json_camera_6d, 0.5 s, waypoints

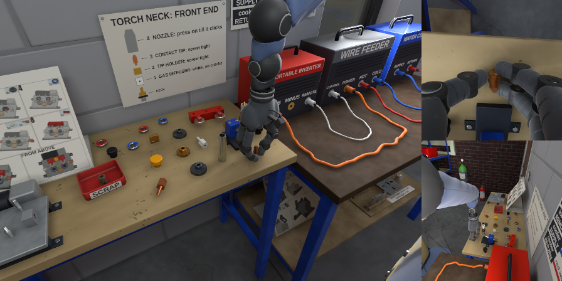R 137 32 738, 4 79 61, -89 31 -34, 8, tips 0 -16 176, 15 13 178, -15 14 178. Base. Camera 1320, -3 -80 -60
{"arm": {"position": [0.137, 0.032, 0.738], "rotation": [0.455, 0.524, -0.719, -0.889, 0.305, -0.340], "gripper": 0.008, "thumb": [0.000, -0.016, 0.176], "index": [0.015, 0.013, 0.178], "middle": [-0.015, 0.014, 0.178]}, "base": [0.000, 0.000, 0.000]}

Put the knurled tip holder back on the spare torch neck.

{"arm": {"position": [0.137, 0.032, 0.738], "rotation": [0.455, 0.524, -0.720, -0.889, 0.305, -0.340], "gripper": 0.000, "thumb": [0.000, -0.012, 0.175], "index": [0.015, 0.010, 0.176], "middle": [-0.015, 0.011, 0.177]}, "base": [0.000, 0.000, 0.000]}
